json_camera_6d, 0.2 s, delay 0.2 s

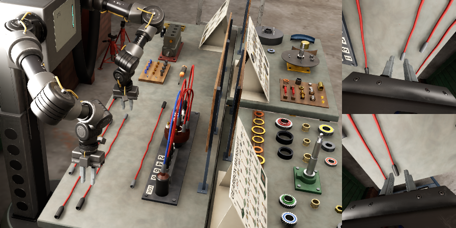R -309 247 1641, -8 93 36, 97 15 -18, 28. L -206 -34 2086, 0 70 71, -99 -11 11, 26. Base. Camera 1219, 7 -84 -55
{"right": {"position": [-0.309, 0.247, 1.641], "rotation": [0.221, -0.331, 0.917, 0.972, 0.153, -0.179], "gripper": 0.028}, "left": {"position": [-0.206, -0.034, 2.086], "rotation": [-0.158, 0.703, -0.693, -0.987, -0.112, 0.112], "gripper": 0.026}, "base": [0.000, 0.000, 0.000]}

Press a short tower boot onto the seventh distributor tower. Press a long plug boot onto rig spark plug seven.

{"right": {"position": [-0.329, 0.264, 1.648], "rotation": [0.176, -0.285, 0.942, 0.977, 0.168, -0.132], "gripper": 0.028}, "left": {"position": [-0.223, -0.027, 2.106], "rotation": [-0.197, 0.736, -0.648, -0.980, -0.155, 0.123], "gripper": 0.026}, "base": [0.000, 0.000, 0.000]}
